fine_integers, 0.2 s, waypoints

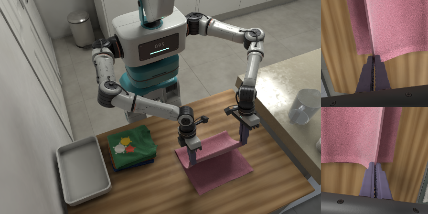R 602 -59 922, 30 4 -95, 95 -6 29, 3. L 616 202 923, 30 -3 -95, -95 4 -30, 4. Base. Camera 1021 -394 1952, -57 26 -78, 43 90 -2
60230,-5885,92189,21372,20205,3659,262,61609,20220,92299,-20171,21174,-3453,449,0,0,0

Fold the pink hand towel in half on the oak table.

62390,-5883,90276,21158,20017,4004,0,63680,20221,90289,-20015,21019,-3697,660,0,-1,5
